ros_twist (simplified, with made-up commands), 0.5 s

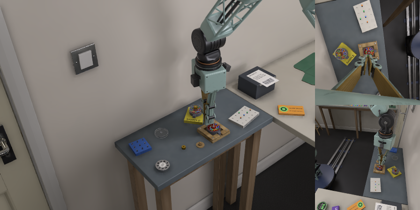R 900 -125 75, 0 -1 -100, -95 31 0, 4. Camera 70 636 990, 67 -43 -60, -58 -81 -7

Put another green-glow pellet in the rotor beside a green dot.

twist: {linear: {x: 0.001, y: 0.016, z: -0.040}, angular: {x: 0.00, y: -0.01, z: -0.04}}
gripper: {position: 0.000}
